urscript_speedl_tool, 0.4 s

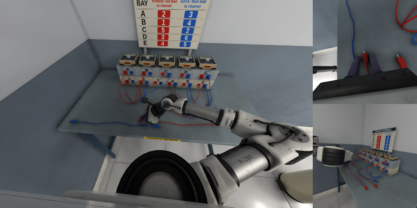R -83 528 324, -65 76 5, 7 0 100, 28. Base. Head 5 50. Camera 544, 0 76 64, 100 0 0

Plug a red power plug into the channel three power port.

speedl(in_tool([-0.001, 0.000, 0.001, 0.00, -0.01, 0.00]), a=5)
rq_move(255)
set_base([0.000, 0.000, 0.000])
set_head([0.00, 0.00])
